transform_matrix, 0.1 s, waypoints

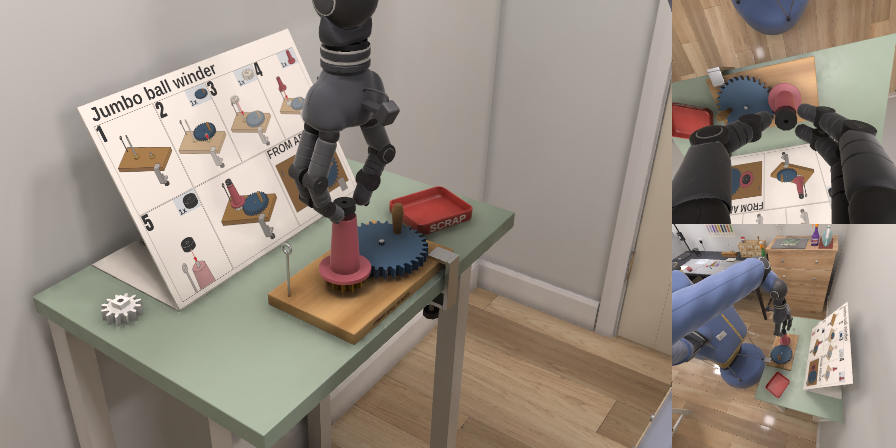R 590 50 158, 0 1 -100, 12 99 1, 32, tips 0 -28 177, 15 27 178, -15 27 178. Base. Camera -44 681 651, 62 -60 -51, -70 -71 -1
matrix: -0.992 0.124 0.005 0.590 0.124 0.992 0.008 0.050 -0.004 0.009 -1.000 0.158; gripper: 0.032; thumb: 0.000 -0.028 0.177; index: 0.015 0.027 0.178; middle: -0.015 0.027 0.178
base: 0.000 0.000 0.000

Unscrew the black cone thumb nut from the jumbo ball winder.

matrix: -0.866 0.501 0.002 0.589 0.501 0.866 0.004 0.049 0.001 0.005 -1.000 0.158; thumb: 0.000 -0.027 0.176
